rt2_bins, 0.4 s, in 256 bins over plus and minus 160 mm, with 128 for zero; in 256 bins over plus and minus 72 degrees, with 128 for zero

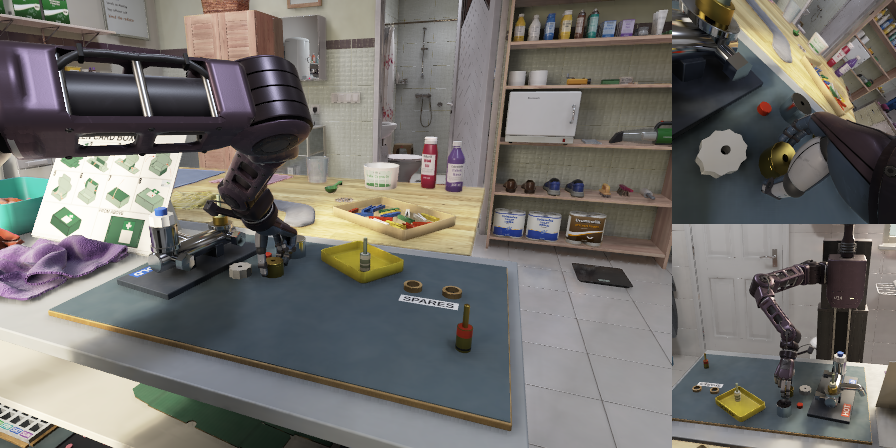R 591 -196 831, -2 -1 -100, 100 -8 -2, 51, tips 13 7 105, 20 71 105, 5 71 105, -9 34 52, -18 33 47. Base. Camera -88 -573 1155, 90 32 -30, 34 -94 -1

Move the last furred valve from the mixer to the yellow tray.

0 130 133 153 128 128 129 124 128 132 128 128 124 128 128 124 128 128 127 130 128 127 131 128 128 128
